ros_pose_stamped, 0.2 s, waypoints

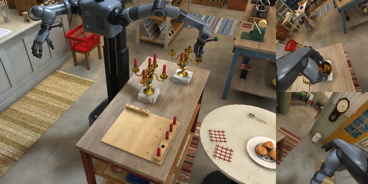R 607 -25 423, 0 0 -100, 100 0 0, 96, tips 17 -13 122, 29 106 123, 6 107 125, -18 107 121. L -110 758 242, 23 11 -97, 82 51 25, 35, tips 16 -22 123, 26 -73 125, 6 -72 125, -13 -41 61. Base. Camera 1508 1141 1205, -68 -38 -63, -49 87 0
right_pose: {position: {x: 0.6067, y: -0.0255, z: 0.4234}, orientation: {x: -0.707, y: -0.707, z: 0.000, w: 0.000}}
right_gripper: {position: 0.0960}
right_thumb: {thumb_x: 0.0169, thumb_y: -0.0127, thumb_z: 0.1219}
right_index: {index_x: 0.0291, index_y: 0.1060, index_z: 0.1235}
right_middle: {middle_x: 0.0056, middle_y: 0.1070, middle_z: 0.1246}
right_ring: {ring_x: -0.0180, ring_y: 0.1068, ring_z: 0.1211}
left_pose: {position: {x: -0.1103, y: 0.7575, z: 0.2416}, orientation: {x: 0.482, y: 0.867, z: 0.105, w: 0.074}}
left_gripper: {position: 0.0346}
left_thumb: {thumb_x: 0.0164, thumb_y: -0.0215, thumb_z: 0.1234}
left_index: {index_x: 0.0259, index_y: -0.0727, index_z: 0.1246}
left_middle: {middle_x: 0.0056, middle_y: -0.0725, middle_z: 0.1248}
left_ring: {ring_x: -0.0133, ring_y: -0.0414, ring_z: 0.0607}
base: {forward: 0.0000, left: 0.0000, turn_left: 0.000}

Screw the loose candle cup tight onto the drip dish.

right_pose: {position: {x: 0.6062, y: -0.0255, z: 0.4236}, orientation: {x: -0.707, y: -0.707, z: 0.000, w: 0.000}}
right_thumb: {thumb_x: 0.0168, thumb_y: -0.0127, thumb_z: 0.1219}
left_pose: {position: {x: -0.1106, y: 0.7572, z: 0.2414}, orientation: {x: 0.271, y: 0.955, z: 0.115, w: 0.040}}
left_gripper: {position: 0.0353}
left_thumb: {thumb_x: 0.0165, thumb_y: -0.0209, thumb_z: 0.1234}
left_index: {index_x: 0.0255, index_y: -0.0733, index_z: 0.1246}
left_middle: {middle_x: 0.0056, middle_y: -0.0729, middle_z: 0.1248}
left_ring: {ring_x: -0.0133, ring_y: -0.0404, ring_z: 0.0657}
base: {forward: -0.0001, left: 0.0000, turn_left: 0.000}
